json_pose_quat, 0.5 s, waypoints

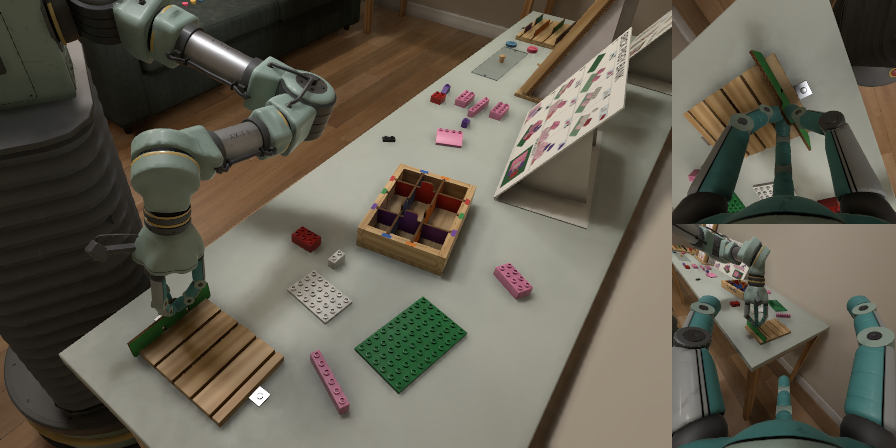R 416 -127 252, 30 95 -7, 92 -31 -26, 142, tips 0 -82 147, 71 41 147, -71 41 147. L 438 188 59, 9 -19 -98, -89 -45 0, 0, tips 0 9 146, 4 -5 146, -5 -5 144. Base. Camera 929 210 642, -65 33 -68, 43 90 3
{"right": {"position": [0.416, -0.127, 0.252], "rotation": [0.470, -0.641, -0.352, -0.493], "gripper": 0.142, "thumb": [0.000, -0.082, 0.147], "index": [0.071, 0.041, 0.147], "middle": [-0.071, 0.041, 0.147]}, "left": {"position": [0.438, 0.188, 0.059], "rotation": [0.056, 0.847, -0.521, 0.089], "gripper": 0.000, "thumb": [0.000, 0.009, 0.146], "index": [0.004, -0.005, 0.146], "middle": [-0.005, -0.005, 0.144]}, "base": [0.000, 0.000, 0.000]}

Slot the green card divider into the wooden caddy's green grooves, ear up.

{"right": {"position": [0.416, -0.126, 0.252], "rotation": [0.470, -0.641, -0.353, -0.494]}, "left": {"position": [0.438, 0.188, 0.104], "gripper": 0.043, "thumb": [0.000, -0.023, 0.122], "index": [-0.029, 0.018, 0.109], "middle": [0.028, 0.016, 0.110]}}
